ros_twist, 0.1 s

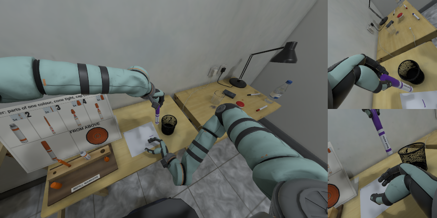R 431 -65 85, 49 80 -34, 85 -53 -4, 31, tips 13 17 105, 18 61 105, 3 61 105. L 533 -135 244, -1 -1 -100, -59 81 0, 10, tips 13 -28 104, 19 -51 106, 3 -50 106. Base. Camera 198 -29 615, 62 -26 -74, -31 -95 7

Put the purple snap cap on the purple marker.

right_twist: {linear: {x: 0.000, y: 0.000, z: 0.000}, angular: {x: 0.00, y: 0.00, z: 0.00}}
right_gripper: {position: 0.031}
right_thumb: {thumb_x: 0.000, thumb_y: 0.000, thumb_z: 0.000}
right_index: {index_x: 0.000, index_y: 0.000, index_z: 0.000}
right_middle: {middle_x: 0.000, middle_y: 0.000, middle_z: 0.000}
left_twist: {linear: {x: 0.025, y: -0.151, z: -0.004}, angular: {x: 0.06, y: 0.01, z: 0.37}}
left_gripper: {position: 0.000}
left_thumb: {thumb_x: 0.000, thumb_y: 0.000, thumb_z: 0.000}
left_index: {index_x: 0.000, index_y: 0.000, index_z: 0.000}
left_middle: {middle_x: 0.002, middle_y: 0.010, middle_z: -0.004}
cmd_vel: {linear: {x: 0.000, y: 0.000}, angular: {z: 0.00}}
